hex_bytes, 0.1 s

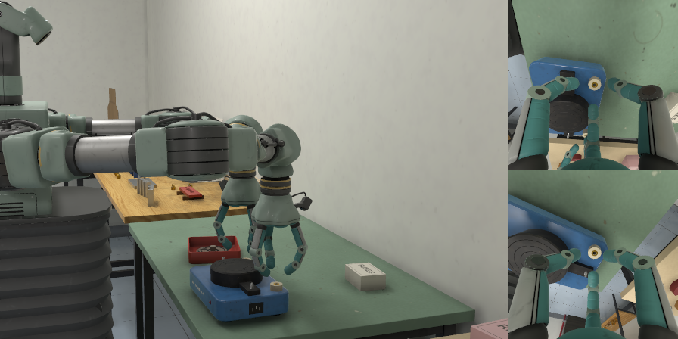R 43 393 1236, 0 100 0, 26 0 -97, 38, tips 0 -30 145, 22 13 145, -22 13 145. L -22 389 1401, 2 100 0, 52 -1 85, 50, tips 0 33 146, 29 -17 147, -29 -17 147. Base. Camera 489, 0 16 99, 100 0 0

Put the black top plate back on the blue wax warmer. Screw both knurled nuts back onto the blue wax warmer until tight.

80880C7FE8017F881BA658008008008008008008008008007EB7FD8087FF8087FFA68800800800800800800800800800800800800
